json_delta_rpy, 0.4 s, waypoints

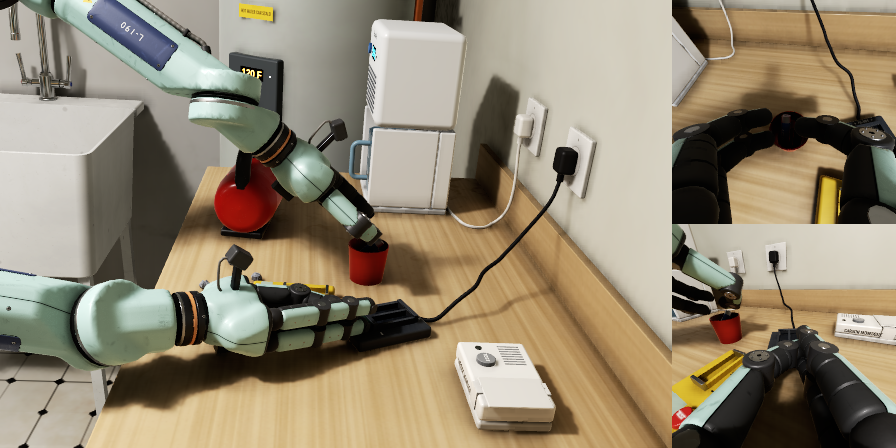R 504 698 44, 34 93 -12, 93 -35 -10, 0, tips 0 21 173, 15 27 192, -15 24 191. L 419 851 80, 38 64 -67, 85 -52 -1, 24, tips 0 24 159, 15 -23 160, -15 -22 160. Camera 982 138 460, -61 69 -38, 73 68 6

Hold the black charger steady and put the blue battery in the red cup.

{"right": {"position": {"x": -0.4, "y": -2.1, "z": -23.8}, "rotation": {"roll": -1.9, "pitch": 2.1, "yaw": -0.3}, "thumb": {"thumb_x": 0.0, "thumb_y": 23.4, "thumb_z": -19.6}, "index": {"index_x": 0.0, "index_y": -9.3, "index_z": -0.9}, "middle": {"middle_x": 0.0, "middle_y": -9.2, "middle_z": -1.1}}, "left": {"position": {"x": 5.6, "y": -2.8, "z": 16.3}, "rotation": {"roll": -0.4, "pitch": 1.8, "yaw": -10.6}, "grip": 0.37, "thumb": {"thumb_x": 0.0, "thumb_y": 17.8, "thumb_z": 9.0}, "index": {"index_x": 0.0, "index_y": -16.0, "index_z": 7.6}, "middle": {"middle_x": 0.0, "middle_y": -15.9, "middle_z": 7.6}}}
